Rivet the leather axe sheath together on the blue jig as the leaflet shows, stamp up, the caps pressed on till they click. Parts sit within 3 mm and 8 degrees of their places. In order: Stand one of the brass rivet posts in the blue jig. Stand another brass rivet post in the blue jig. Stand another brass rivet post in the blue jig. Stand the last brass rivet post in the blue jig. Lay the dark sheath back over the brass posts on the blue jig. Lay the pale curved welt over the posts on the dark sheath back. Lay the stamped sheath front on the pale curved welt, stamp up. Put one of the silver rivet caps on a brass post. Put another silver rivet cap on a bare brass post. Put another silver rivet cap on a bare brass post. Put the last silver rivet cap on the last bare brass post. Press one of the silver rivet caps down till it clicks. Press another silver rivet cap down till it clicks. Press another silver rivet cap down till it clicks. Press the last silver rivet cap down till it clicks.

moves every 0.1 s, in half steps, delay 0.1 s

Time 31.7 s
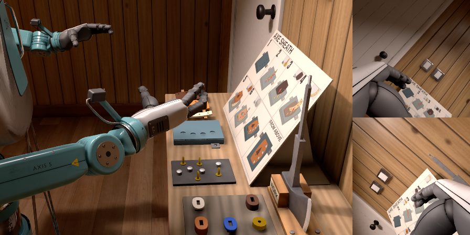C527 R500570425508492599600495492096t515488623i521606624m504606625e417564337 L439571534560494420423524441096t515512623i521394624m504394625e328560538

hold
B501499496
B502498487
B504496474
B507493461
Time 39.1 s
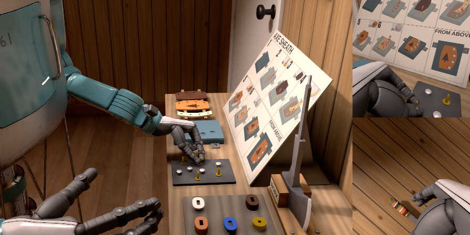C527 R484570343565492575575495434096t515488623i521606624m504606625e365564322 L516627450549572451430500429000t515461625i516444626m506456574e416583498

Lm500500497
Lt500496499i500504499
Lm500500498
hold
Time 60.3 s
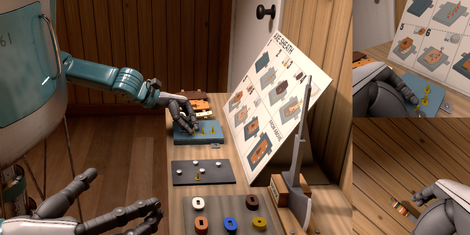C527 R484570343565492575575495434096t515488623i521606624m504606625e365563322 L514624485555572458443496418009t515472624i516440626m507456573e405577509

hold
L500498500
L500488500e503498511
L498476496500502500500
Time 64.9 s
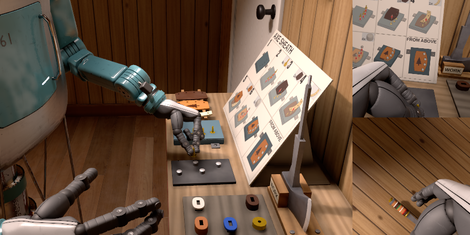C527 R484570343565492575575495434096t515488623i521606624m504606625e365564322 L512616448528572436411494455000t515466625i517450625m507456571e423578514

L482502608489458517500
L482502608488458516500e450478525
L480502607488460513500e456476524
L483510601489464512500e458476522
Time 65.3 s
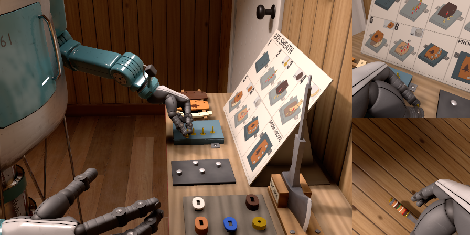C527 R484570343565492575575495434096t515488623i521606624m504606625e365564322 L508616474539570440432478430000t515466625i517450625m507456571e410572522

L485518587489470509500e467480516
L490526556492480506500e479490502
L495530526497490503500
L500520506
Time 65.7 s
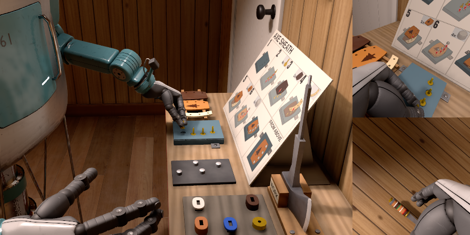C527 R484570343565492575575495434096t515488623i521606624m504606625e365564322 L506620486544568442444471422000t515466625i517450625m507456571e405569524

L500508500501498501500
hold
hold
L501506501
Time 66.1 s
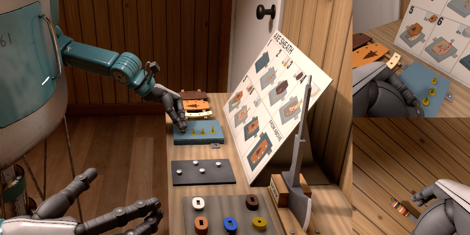C527 R484570343565492575575495434096t515488623i521606624m504606625e365564322 L506622487545569443445471421000t515466625i517450625m507456571e405570522

L503510503499500499500
L503510503
L500508503
L500506503
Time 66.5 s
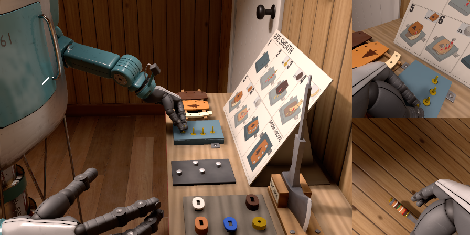C527 R484570343565492575575495434096t515488623i521606624m504606625e365564322 L507624487545568443445470422000t515466625i517450625m507456571e405570522

L502502504
L504500504506500497500
L501500501511500494500
L498500496518500487500
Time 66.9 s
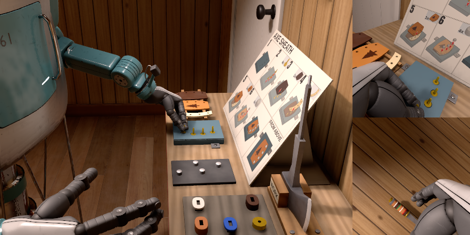C527 R484570343565492575575495434096t515488623i521606624m504606625e365564322 L507624488546569444445473421000t515466625i517450625m507456571e405571521

L497500494523500483500
L495502493523500483500
L495500493521500486500e478512458
L496500496512500492500
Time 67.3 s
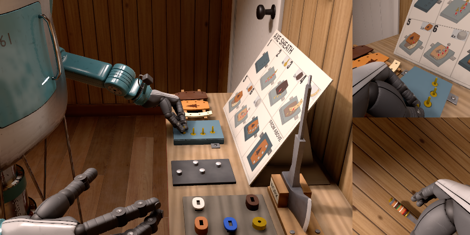C527 R484570343565492575575495434096t515488623i521606624m504606625e365564322 L507624487554572455443492418000t515466625i517450625m507456571e400574512

L499500499
hold
hold
Lt501496499m500500499
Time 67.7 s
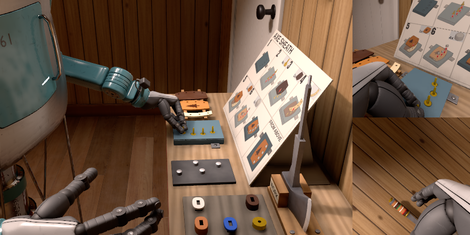C527 R484570343565492575575495434096t515488623i521606624m504606625e365564322 L507624487555572458443496418000t515466625i517450625m507456571e398575510

Lt500499500
Lt500501500i500499500m500500501
Lt500501500i500498501m500500501
Lt500501500i499497501
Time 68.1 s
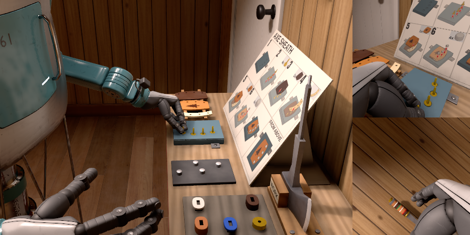C527 R484570343565492575575495434096t515488623i521606624m504606625e365564322 L507624487555572458443496418000t515468625i517451625m507456571e398575510

Lt500502499i499495501
Lt501505499i499492501
Li498488500m500500501
Lt500502500i498489500m500500502
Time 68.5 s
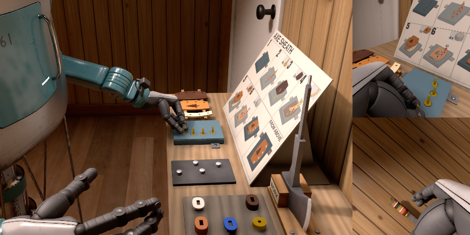C527 R484570343565492575575495434096t515488623i521606624m504606625e365564322 L507624487555572458443496418007t515472624i516445627m507456572e398575510

Lt499499500i499493499
Lt500497500
Lt500496500i500499500m500500501
L500498500
L500486500
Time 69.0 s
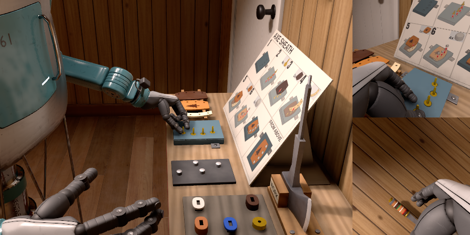C527 R484570343565492575575495434096t515488623i521606624m504606625e365564322 L507624487555572458443496418007t515469624i515438626m507456574e398574510

L497472503
L481462515
L463462526
L460474526
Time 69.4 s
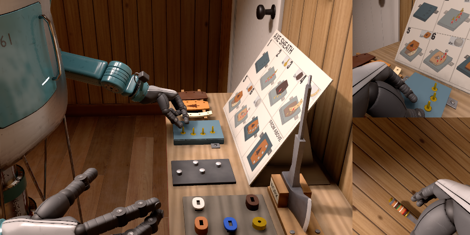C527 R484570343565492575575496434096t515488623i521606624m504606625e365564322 L505619488555572458443496418006t515468624i515438626m507456574e396573512

L470490521e471474517
L484498512e483486509
Le494494503
hold
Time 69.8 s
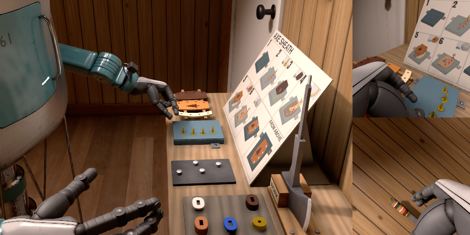C527 R484570343565492575575495434096t515488623i521606624m504606625e365564322 L499616493555572458443496418006t515468624i515438626m507456574e390567516

hold
L502502513501494501500t500503500i500497500
L505500529504488504500t500509500i500491500
L511500553507482510500t500514500i500486500e516504509
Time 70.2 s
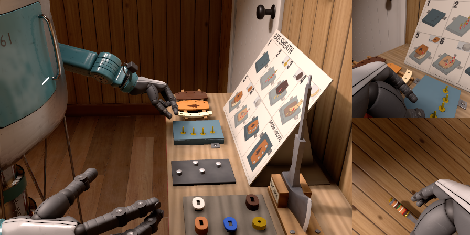C527 R484570343565492575575495434096t515488623i521606624m504606625e365564322 L499616494556572459444496417007t515469624i515438626m507456574e390567515

L514500576509474514500t500517500i500483500e526506516
L516502591509468517500t500518500i500483500e535510516
L520502597509466519500t500518500i500483500e542514514
L520500600509466519500t500513500i500488500e550516514
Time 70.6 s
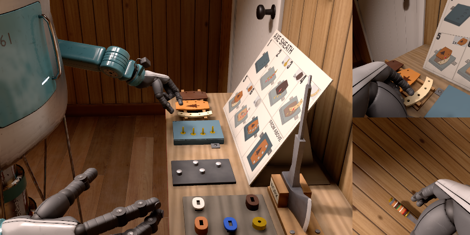C527 R484570343565492575575495434096t515488623i521606624m504606625e365564322 L501616509555579473460497409034t515487624i515419626m507456574e395568518

L521500601509464519500e556514516
L521500601508464521500e562512516
L521500601505464521500e567510516
L519502594504466520500e567506516
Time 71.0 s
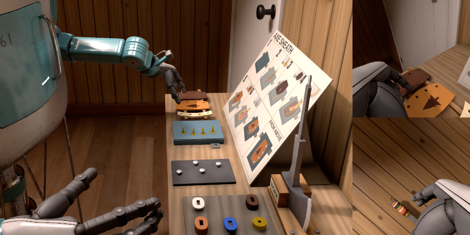C527 R484570343565492575575495434096t515488623i521606624m504606625e365564322 L506617531547588491485498401053t515500624i515407626m507456574e406571521

L518502584502470518500
L514500565502478515500
L509500541502486510500
L504498520
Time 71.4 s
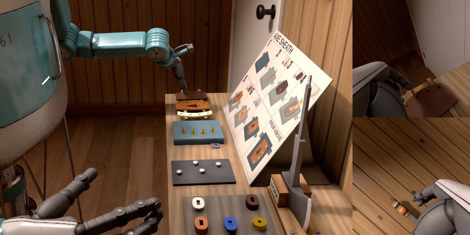C527 R484570343565492575575495434096t515488623i521606624m504606625e365563322 L509618549536593501506499400053t515500624i515407626m507456574e420572524

hold
L500500500500500500500
hold
L500502500
L506506505
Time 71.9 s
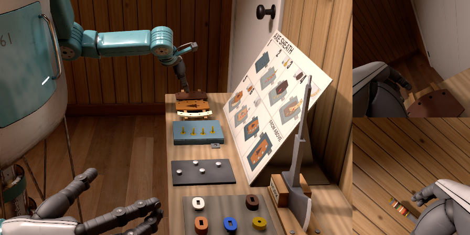C527 R484570343565492575575495434096t515488623i521606624m504606625e365563322 L509617552534594503509500400053t515500624i515407626m507456574e422572524

L512514511
L519524515
L522532515500498500500
L515530511
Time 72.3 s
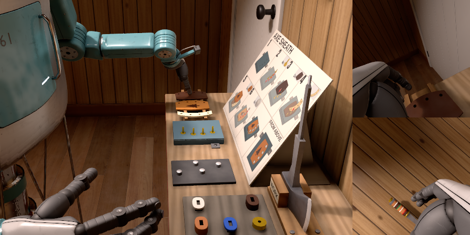C527 R484570343565492575575495434096t515488623i521606624m504606625e365563322 L512621554534594503509499400053t515500624i515407626m507456574e424572524

L506524505
L500514508
L499504513
L498502517
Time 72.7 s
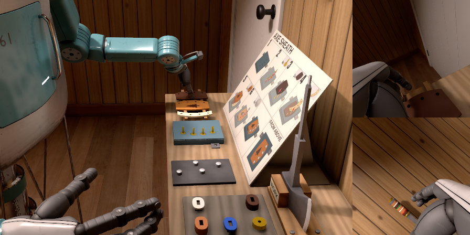C527 R484570343565491575575495434096t515488623i521606624m504606625e365563322 L514625556534594503510499400054t515500624i515407626m507456574e427573523

L498500517e499492513
L499496510
L501494501
L502496489
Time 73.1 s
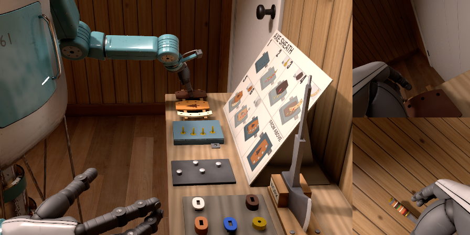C527 R484570343565492575575495434096t515488623i521606624m504606625e365564322 L513625558534594503510499400054t515500624i515407626m507456574e427572525

L503500481
L502510486
L500514494
L500514500
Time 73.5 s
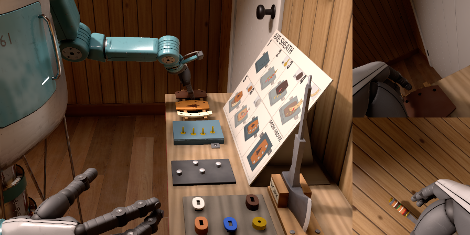C527 R484570343565492575575495434096t515488623i521606624m504606625e365564322 L514626556534594503510500400053t515500624i515407626m507456574e427573524

L500510500
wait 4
Lt500497500i500501500
Lt500495500i500503500
Lt500495500
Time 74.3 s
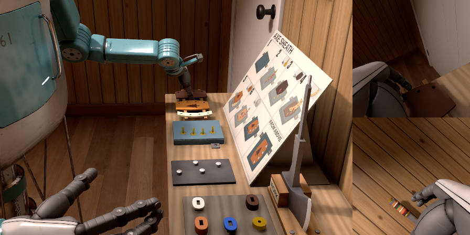C527 R484570343565492575575495434096t515488623i521606624m504606625e365564322 L514627556534594503510500400053t515499624i515407626m507456574e427573523

Lt500495500i500503500
Lt500495500i500503500
Lt500495500i500503500
Lt500500501i500499500
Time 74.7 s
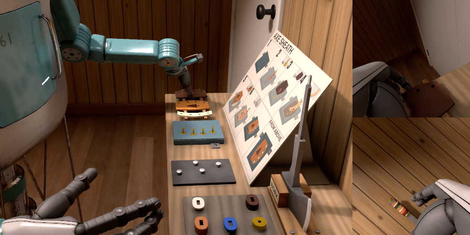C527 R484570343565492575575495434096t515488623i521606624m504606625e365564322 L514628556534594503510500400045t515493624i515411626m507456574e427573523

Lt500497500i500503500m500500499
Lt500492500i500507500m500500497
Lt500490499i500509500
Li500509500m500500497
Lt501491500m500500497
L500498500i501509500m500500497
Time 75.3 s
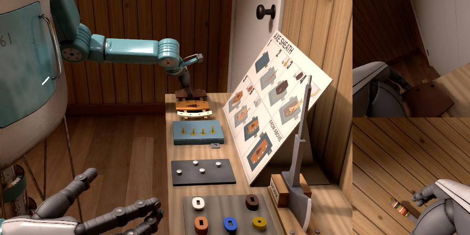C527 R484570343565492575575495434096t515488623i521606624m504606625e365564322 L514628556534594503510500400043t515491624i515412625m507456571e427573523

L500484500m500500497
L500470497500504500500
L502460480500522500500m500500497
L501460463500540500500e463476534
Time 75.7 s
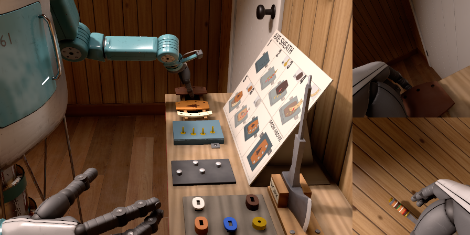C527 R484570343565492575575495434096t515488623i521606624m504606625e365564322 L514623555534594502507500400043t515492625i516412625m507456567e426573524

L502474453500554500500m500500497e458468540
L505490450500560500500e460466537
L505498453500562500500m500499498e468462538
L504500457499562499500e475456542
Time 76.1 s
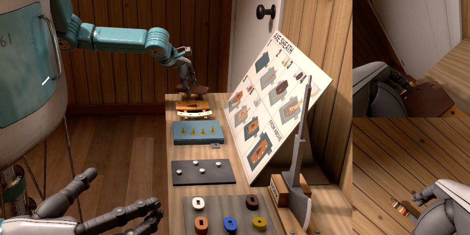C527 R484570343565491575575495434096t515488623i521606624m504606625e365564322 L514619545532594489468500405043t515492625i516412625m507456564e419567531

L504500460499562499500e485450546
L504498460499562499500e498442550
L504498463500560500500e512436552
L506500464500560500500
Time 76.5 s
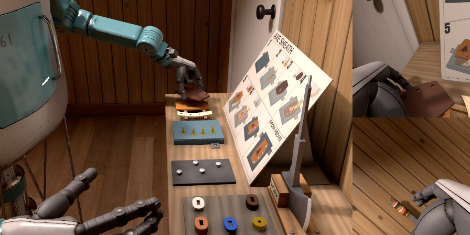C527 R484570343565491575575495434096t515488623i521606624m504606625e365564322 L515619535524594476429500429043t515492625i516412625m507455563e415556540

L506500464500562500500
L506498464499562499500
L506500464497562500500
L507500466499558501500
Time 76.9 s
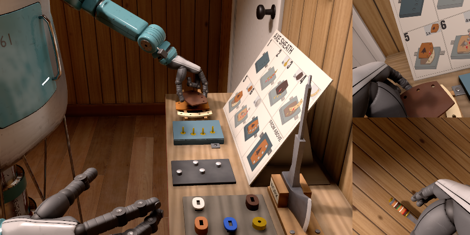C527 R484570343565491575575495434096t515488623i521606624m504606625e365564322 L515619527512594468406500467043t515492625i516412625m507455563e424541551

L505498477500540500500
L502498489500522500500
L500500492497512500500
L502500491499512501500
